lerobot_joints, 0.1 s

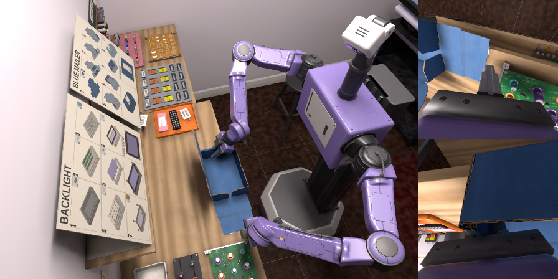R joints 103 30 57 111 -106 -76 115, 539 -110 26, 56 -10 -82, 0 99 -12, 17. L joints 91 72 79 104 -56 -77 49, 503 293 59, 11 -33 -94, 3 94 -33, 0. Torso joints 722. Base. Camera 661 615 1184, -8 -57 -82, -97 23 -6
{"right_j1.pos": 102.6, "right_j2.pos": 29.9, "right_j3.pos": 56.5, "right_j4.pos": 110.7, "right_j5.pos": -105.9, "right_j6.pos": -76.3, "right_j7.pos": 114.7, "right_grip.pos": 19, "left_j1.pos": 90.6, "left_j2.pos": 71.8, "left_j3.pos": 79.2, "left_j4.pos": 103.9, "left_j5.pos": -56.3, "left_j6.pos": -76.6, "left_j7.pos": 48.7, "left_grip.pos": 0, "t1.pos": 722.2, "forward.pos": 0.0, "left.pos": 0.0, "turn_left.pos": 0.0}

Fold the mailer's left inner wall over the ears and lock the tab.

{"right_j1.pos": 102.1, "right_j2.pos": 29.2, "right_j3.pos": 55.7, "right_j4.pos": 110.2, "right_j5.pos": -107.4, "right_j6.pos": -77.1, "right_j7.pos": 115.8, "right_grip.pos": 13, "left_j1.pos": 86.8, "left_j2.pos": 76.3, "left_j3.pos": 77.3, "left_j4.pos": 102.4, "left_j5.pos": -45.3, "left_j6.pos": -76.4, "left_j7.pos": 37.3, "left_grip.pos": 0, "t1.pos": 721.7, "forward.pos": -0.1, "left.pos": 0.0, "turn_left.pos": 0.0}
